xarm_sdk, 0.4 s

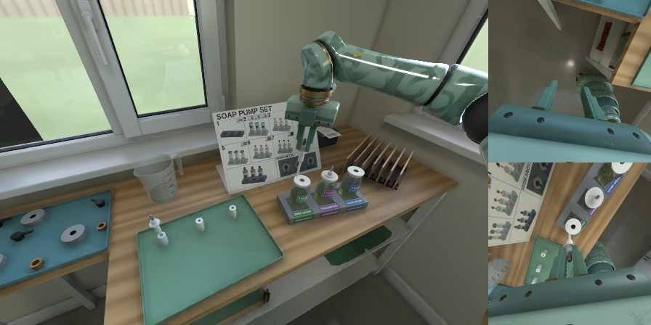R 516 -364 265, 0 1 -100, -78 -62 -1, 12. L 401 403 227, 1 0 -100, -1 -100 0, 46. Base. Head -24 37. Camera 168 -36 552, 73 -33 -60, -41 -91 0
right.set_servo_cartesian([516.4, -364.4, 265.5, -179.7, 0.2, -51.6])
right.set_gripper_position(96)
left.set_servo_cartesian([401.0, 402.7, 226.8, -179.7, -0.3, -0.3])
left.set_gripper_position(354)
base.move(0.0, 0.0, 0.0)
head.move(-24.1, 37.1)

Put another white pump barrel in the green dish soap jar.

right.set_servo_cartesian([513.1, -384.5, 256.1, -180.0, 0.1, -51.6])
right.set_gripper_position(3)
left.set_servo_cartesian([401.3, 402.9, 226.6, -179.7, -0.3, -0.3])
base.move(-0.2, -0.2, 0.0)
head.move(-24.0, 37.1)
